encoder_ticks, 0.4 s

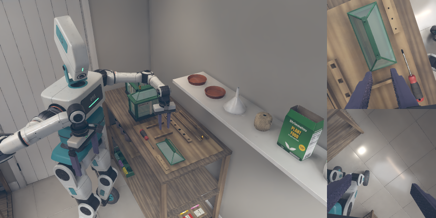R joints 159 73 -130 119 -62 105 -136, 320 -349 342, 0 0 -100, 0 -100 0, 128. L joints 77 41 -72 96 -99 101 -4, 487 209 164, -1 1 -100, -83 -56 0, 40. Torso joints 395. Base. Camera 888 -999 1159, -26 79 -56, 95 32 0
3854,2879,573,3405,1347,3247,495,128,2929,2514,1228,3136,926,3195,2006,40,395,0,0,2048

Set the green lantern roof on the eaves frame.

3854,2879,574,3406,1348,3247,496,128,2913,2360,1198,2931,866,3137,2075,40,395,0,0,2048
